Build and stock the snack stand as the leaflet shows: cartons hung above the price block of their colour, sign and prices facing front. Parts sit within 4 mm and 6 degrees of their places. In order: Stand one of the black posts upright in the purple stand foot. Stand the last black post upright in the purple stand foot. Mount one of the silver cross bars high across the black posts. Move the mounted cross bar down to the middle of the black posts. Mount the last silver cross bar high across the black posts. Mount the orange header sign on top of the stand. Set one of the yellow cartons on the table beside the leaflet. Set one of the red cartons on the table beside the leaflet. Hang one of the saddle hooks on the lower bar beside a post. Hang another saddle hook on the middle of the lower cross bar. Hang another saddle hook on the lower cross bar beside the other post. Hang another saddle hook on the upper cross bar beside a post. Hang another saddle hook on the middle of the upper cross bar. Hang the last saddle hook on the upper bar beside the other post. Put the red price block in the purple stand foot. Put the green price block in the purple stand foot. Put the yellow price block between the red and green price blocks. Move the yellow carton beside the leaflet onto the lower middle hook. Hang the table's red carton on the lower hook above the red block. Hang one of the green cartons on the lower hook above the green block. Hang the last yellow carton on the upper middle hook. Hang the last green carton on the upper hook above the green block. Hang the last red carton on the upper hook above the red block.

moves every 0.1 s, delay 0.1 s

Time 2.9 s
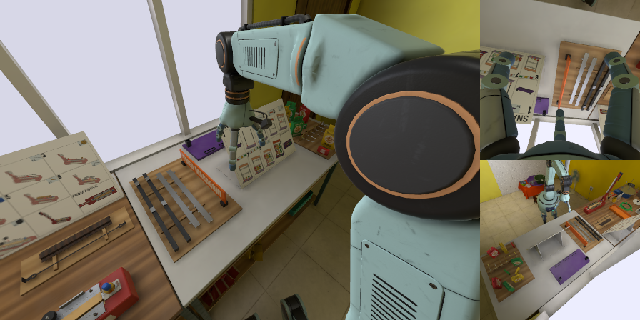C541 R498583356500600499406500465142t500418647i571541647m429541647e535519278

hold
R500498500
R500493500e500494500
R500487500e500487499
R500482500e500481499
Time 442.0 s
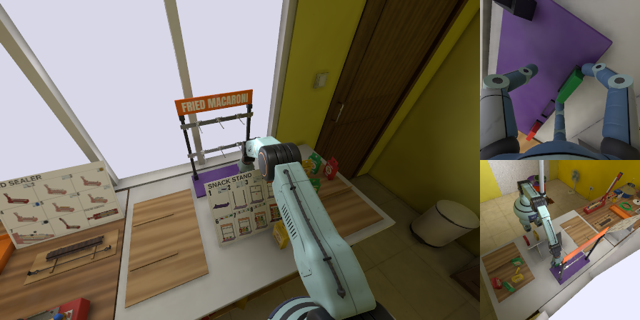C541 R505690430489597523534525409078t500453647i541523647m459523647e527584343

R500494498502500501500
R504488496506499502500
R509480493508497502500
R519482492507491499500
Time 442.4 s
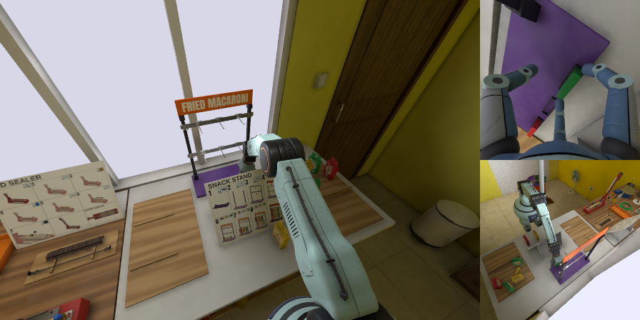C541 R506686429487595528534531411078t500453647i541523647m459523646e528579342

R534492492503482493500
R543503495501476489500
R542506499500473488500
R539505501500472488500
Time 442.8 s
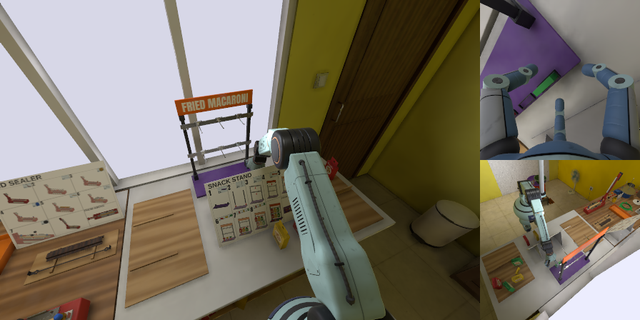C541 R521683427489595530561530427078t500453647i541523647m459523646e534570340

R537502503501470488500
R535498504502469489500
R532494506502469489500
R530490507503469488500
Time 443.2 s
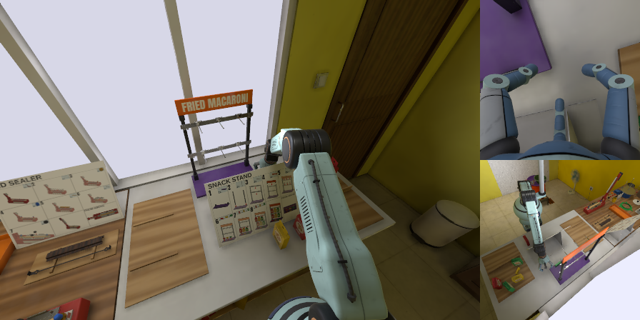C541 R537684428492596527591518462078t500453647i541523647m459523646e542571341

R529487508503469488500
R527483509503468488500
R525481509503469488500
R525479508503468488500
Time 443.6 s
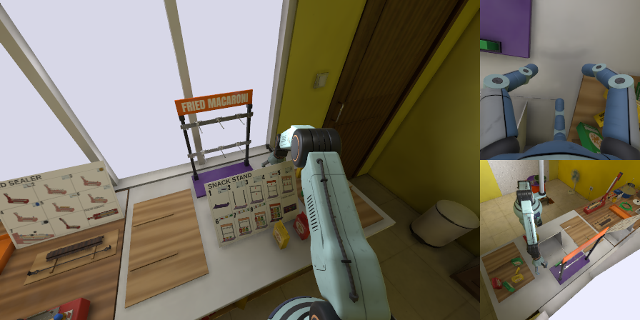C541 R549677432496596529600502509078t500453647i541523647m459523646e547570341

R525477509503467487500
R524476508503467486500
R523475507502468486500
R523475506502468486500
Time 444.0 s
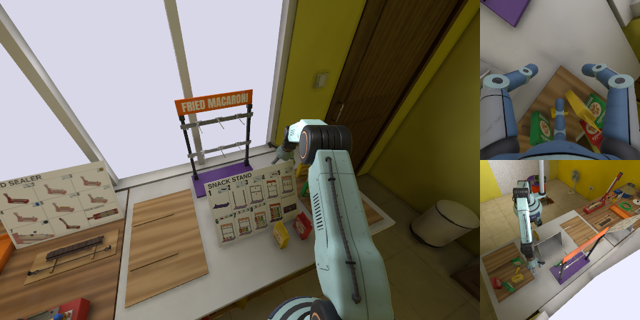C541 R559667435499595532582482554078t500453647i541523647m459523646e552567339

R523476505501467486500
R523476503500467485500
R522478501500469485500
R522479500499468485500
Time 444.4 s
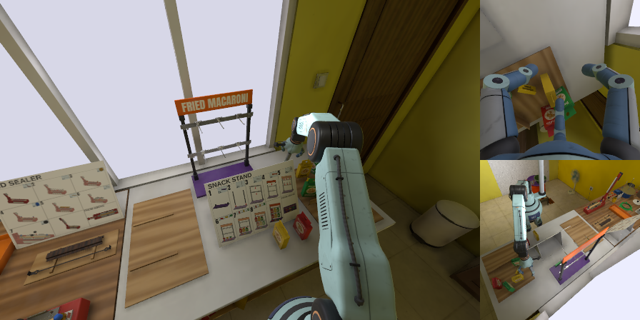C541 R569657437503594534541468585078t500453647i541523647m459523646e555564337

R523482498497468484500
R525486496496467484500
R524489494495468485500
R525494491494468485500
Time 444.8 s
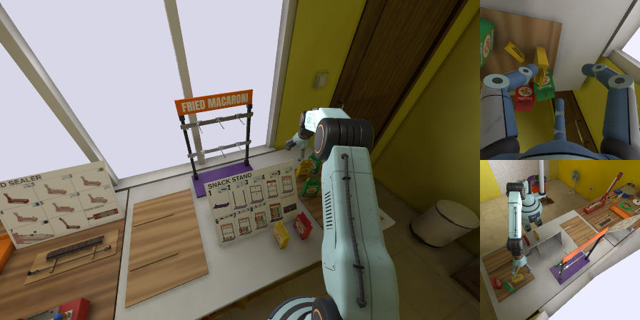C541 R580650436508594533490468594078t500453647i541523647m459523646e559561336

R526500488492468485500
R527507485490468486500
R527514483488469488500
R526525478486470490500
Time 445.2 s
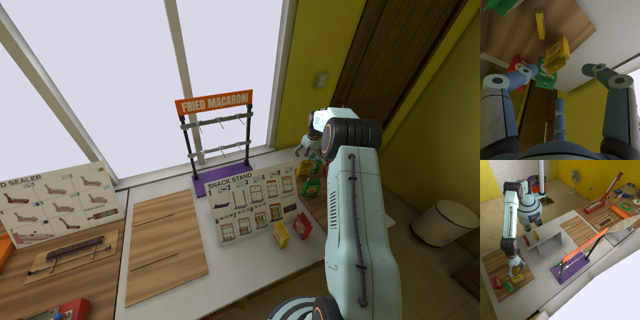C541 R591651430514596526442486580078t500453647i541523647m459523646e562560335

R526537473484471491500
R521544473485477494500
R513546480489486497500
R506539488493493499500
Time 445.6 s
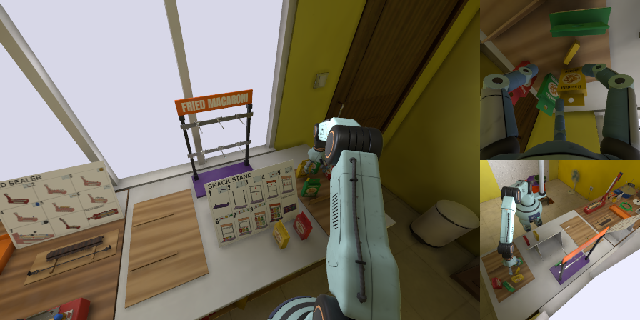C541 R601667419516598511416508553078t500453647i541523647m459523646e567566337

R501526495
R500513499
R499506500
hold
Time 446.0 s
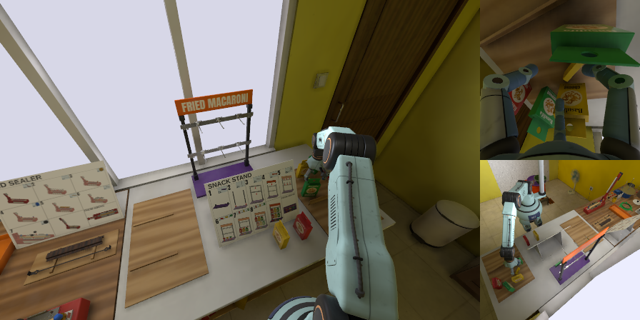C541 R602677417516598507414511549078t500453647i541523647m459523646e569573339

hold
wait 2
R500502500500501501500
R500505499500503501500
R500510499500504502500
